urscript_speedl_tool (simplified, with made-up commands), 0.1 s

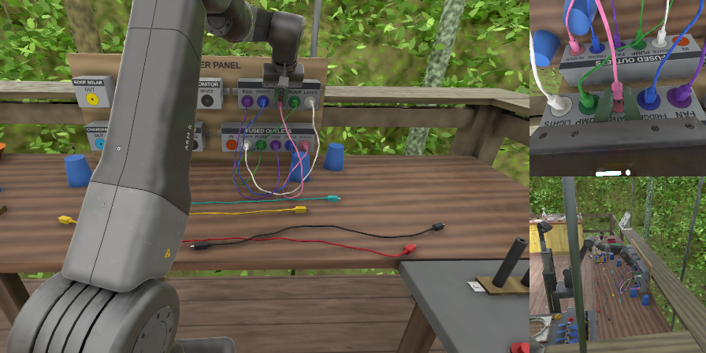R 51 186 871, -2 85 52, -100 0 -4, 13. Base. Camera 443, 1 46 89, 100 -2 0

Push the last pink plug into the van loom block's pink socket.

speedl(in_tool([-0.035, 0.001, 0.021, 0.00, 0.00, 0.00]), a=5)
rq_move(254)
set_base([0.000, 0.000, 0.00])
